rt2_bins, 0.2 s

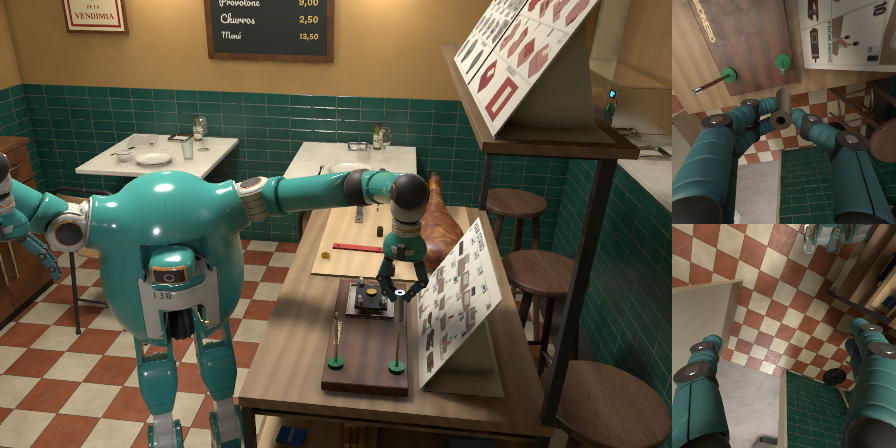R 301 -321 1194, 0 0 -100, 0 100 0, 126, tips 0 -75 146, 12 74 147, -12 74 147. L 543 429 1140, 0 -1 -100, 66 75 0, 11, tips 0 14 145, 12 -14 147, -12 -14 146. Base. Camera 1424 -59 1767, -85 32 -42, 35 94 1

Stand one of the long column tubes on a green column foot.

0 128 128 128 128 128 128 0 128 128 128 128 128 128 128 128 128 119 136 125 125 129 128 255 128 128 128 128 128 128 128 128 128 128 128 128
